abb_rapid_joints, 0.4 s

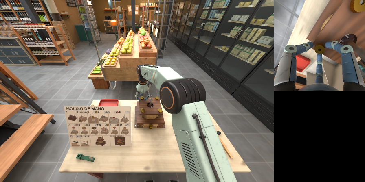R joints -16 40 61 -3 69 -169, 590 167 178, 0 0 -100, -99 -10 0, 39, tips 0 -28 146, 24 14 146, -23 13 147. Torso joints 222. Base. Head 0 41. Camera 59 210 717, 75 0 -66, 0 -100 0
MoveAbsJ [-15.7,40.3,60.9,-2.9,69.2,-169.5], vmax, fine, tool0;
g_MoveTo 38.8;
Set_thumb [0.0,-27.7,146.3];
Set_index [23.9,13.9,146.1];
Set_middle [-23.3,13.5,146.5];
Set_torso [221.6];
Set_base [0.0,0.0,0.0];
Set_head [-0.1,41.4];

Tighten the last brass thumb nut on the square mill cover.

MoveAbsJ [-15.7,40.3,60.9,-2.9,69.2,-168.9], vmax, fine, tool0;
g_MoveTo 28.5;
Set_thumb [0.0,-23.7,146.3];
Set_index [20.3,11.5,146.1];
Set_middle [-19.3,11.5,146.5];
Set_base [0.0,-0.1,0.0];
